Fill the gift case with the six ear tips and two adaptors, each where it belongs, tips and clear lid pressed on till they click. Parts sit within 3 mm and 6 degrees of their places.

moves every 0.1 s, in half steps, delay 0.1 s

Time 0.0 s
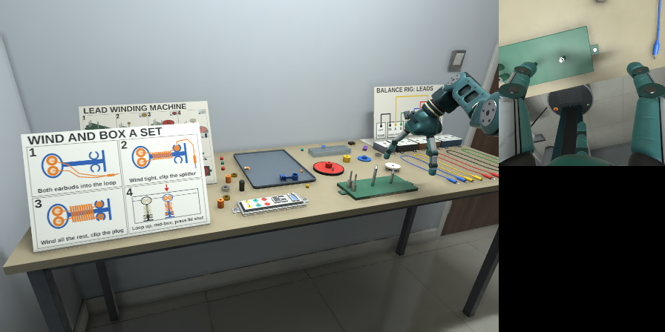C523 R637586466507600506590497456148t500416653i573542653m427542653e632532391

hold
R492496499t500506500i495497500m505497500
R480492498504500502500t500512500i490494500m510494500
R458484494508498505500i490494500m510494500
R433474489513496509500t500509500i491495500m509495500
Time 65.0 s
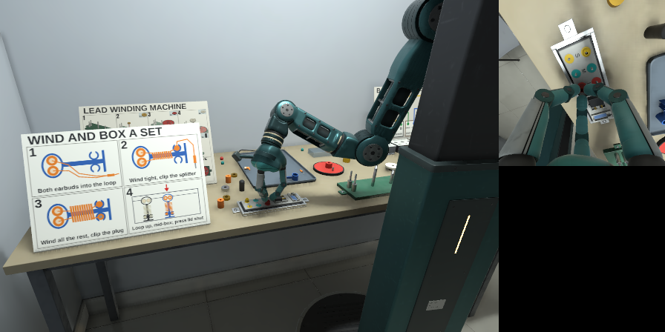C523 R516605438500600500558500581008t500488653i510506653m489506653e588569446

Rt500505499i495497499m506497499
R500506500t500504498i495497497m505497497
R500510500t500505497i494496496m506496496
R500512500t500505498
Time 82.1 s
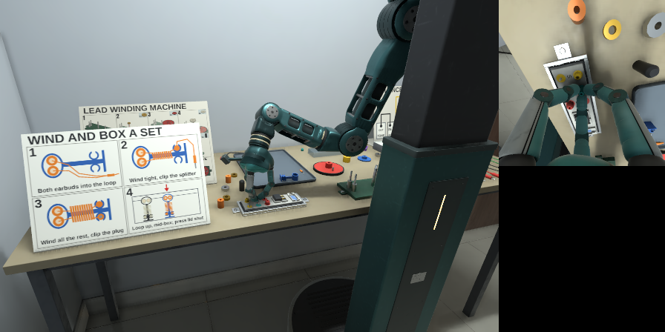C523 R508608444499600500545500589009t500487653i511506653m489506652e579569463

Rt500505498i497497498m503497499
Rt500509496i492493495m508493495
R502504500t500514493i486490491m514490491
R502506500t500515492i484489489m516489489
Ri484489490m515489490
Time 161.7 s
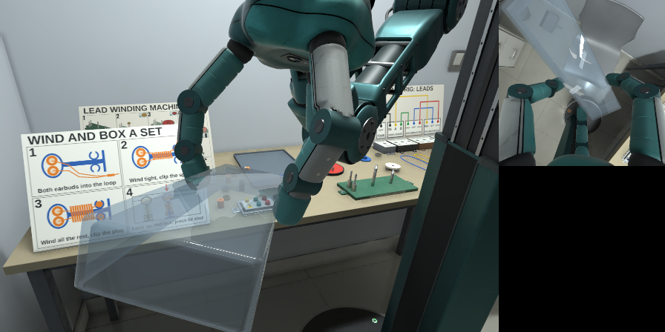C523 R506524296480594472465520592066t500462651i544525653m470518651e536530353

R498500504 B500501510
B506501502
B519501499
B534500496
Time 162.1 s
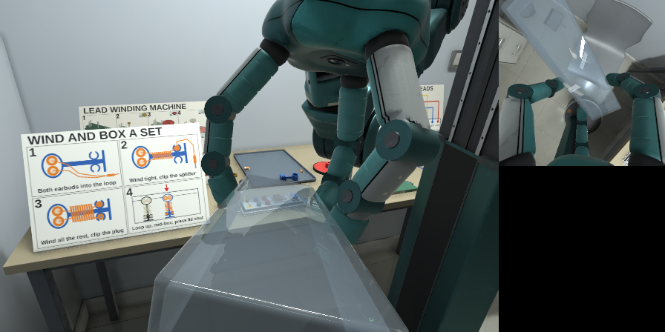C523 R509524293481594471463520591066t500462651i544525653m470518651e535530351

B547500490
R484504500 B555499490
B560499492
B560499492
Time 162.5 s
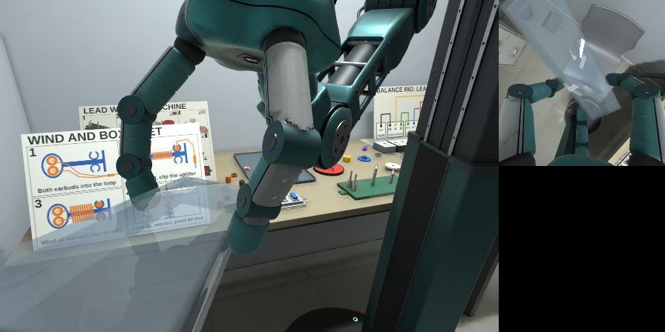C523 R488525292481594471463520591066t500462651i544525653m470518651e513530351

B557498494
B548498494
B536498497
B522498499
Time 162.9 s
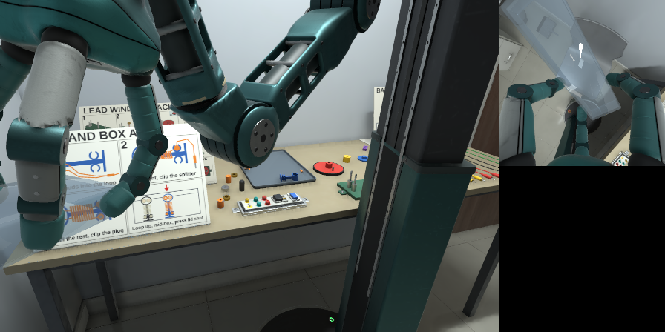C523 R465525293481594471463520591066t500462651i544525653m470518651e492530352

hold
hold
R510496501
hold
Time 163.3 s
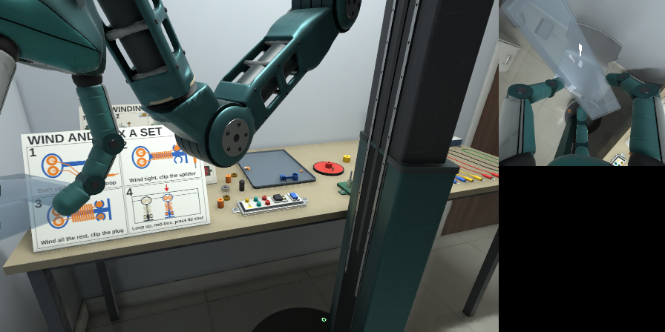C523 R461525294481594471464520591066t500462651i544525653m470518651e489530352

hold
hold
hold
hold
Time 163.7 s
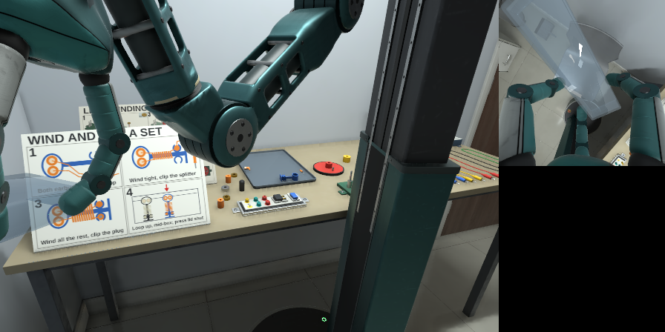C523 R461525293481594471463520591066t500462651i544525653m470518651e490530352

B500500500
B501500497
B503500490
B505500481
